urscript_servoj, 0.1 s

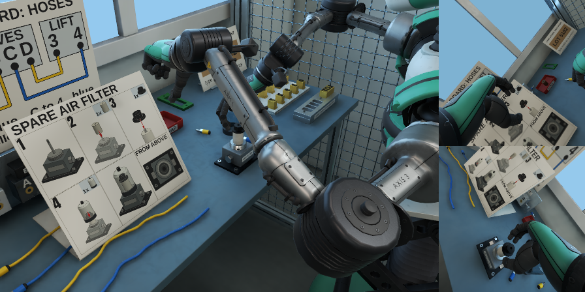R joints 106 26 -93 112 61 -74 72, 469 54 117, 1 -1 -100, 94 35 1, 41, tips 15 19 124, 24 75 125, 6 75 125, -10 41 59, -22 40 54. L joints 93 73 -60 110 91 -53 -3, 558 233 291, 41 -13 -90, -70 59 -40, 50, tips 15 -14 125, 23 -79 126, 6 -79 125, -10 -40 66, -21 -39 59. Torso joints 230. Base. Camera 159 839 627, 35 -75 -56, -91 -42 -1
servoj([1.8451, 0.4455, -1.6284, 1.9585, 1.0625, -1.2921, 1.2556]) # right
rq_move(145) # right
set_thumb([0.015, 0.019, 0.124]) # right
set_index([0.024, 0.075, 0.125]) # right
set_middle([0.006, 0.075, 0.125]) # right
set_ring([-0.010, 0.041, 0.059]) # right
set_little([-0.022, 0.040, 0.054]) # right
servoj([1.6174, 1.2736, -1.0492, 1.9132, 1.5839, -0.9209, -0.0537]) # left
rq_move(122) # left
set_thumb([0.015, -0.014, 0.125]) # left
set_index([0.023, -0.079, 0.126]) # left
set_middle([0.006, -0.079, 0.125]) # left
set_ring([-0.010, -0.040, 0.066]) # left
set_little([-0.021, -0.039, 0.059]) # left
set_torso([0.230])
set_base([0.000, 0.000, 0.0000])

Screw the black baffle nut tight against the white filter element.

servoj([1.8039, 0.5517, -1.5908, 1.9274, 1.2605, -1.0331, 0.6668]) # right
rq_move(117) # right
set_thumb([0.015, 0.014, 0.124]) # right
set_index([0.023, 0.081, 0.125]) # right
set_middle([0.006, 0.081, 0.125]) # right
set_ring([-0.010, 0.040, 0.065]) # right
set_little([-0.021, 0.039, 0.058]) # right
servoj([1.6206, 1.2737, -1.0468, 1.9133, 1.5851, -0.9244, -0.0530]) # left
set_ring([-0.010, -0.040, 0.065]) # left
set_little([-0.022, -0.040, 0.059]) # left
set_torso([0.229])
set_base([0.000, 0.000, -0.0002])
